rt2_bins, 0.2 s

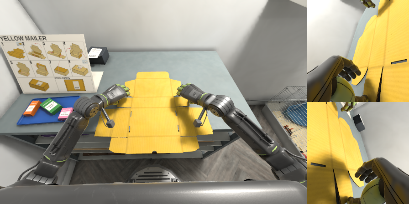R 489 -177 35, 53 -7 -85, 57 76 30, 47, tips 15 15 125, 21 77 125, 4 77 125, -12 78 122, -28 80 110. L 494 160 32, 53 6 -85, -57 77 -30, 47, tips 15 -15 124, 21 -77 125, 4 -78 125, -12 -78 122, -27 -80 110. Base. Head -1 54. Camera 95 -2 535, 59 -1 -81, -2 -100 0

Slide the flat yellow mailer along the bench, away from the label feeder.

0 129 129 135 128 128 128 172 128 128 128 128 128 128 128 128 128 128 128 128 128 128 128 129 126 135 128 128 128 170 128 128 128 128 128 128 128 128 128 128 128 128 128 128 128 128 128 128 128 128
